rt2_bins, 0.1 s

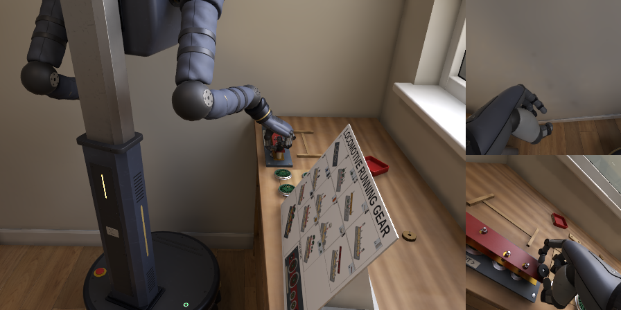R 201 -421 812, 2 -1 -100, 38 -92 2, 10, tips 5 30 106, 30 64 108, 7 45 69, -10 42 62, -21 41 56. L 203 317 749, 0 0 -100, -70 -72 0, 10, tips 15 -29 124, 15 -64 126, 6 -44 74, -10 -40 66, -22 -39 59. Base. Camera -894 -719 1418, 80 34 -49, 40 -92 1

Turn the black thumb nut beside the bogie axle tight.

0 128 128 128 128 128 128 255 130 131 127 126 125 127 128 128 128 128 128 128 128 128 128 128 128 128 128 128 128 228 128 128 128 128 128 128 128 128 128 128 128 128 128 128 128 128 128 128
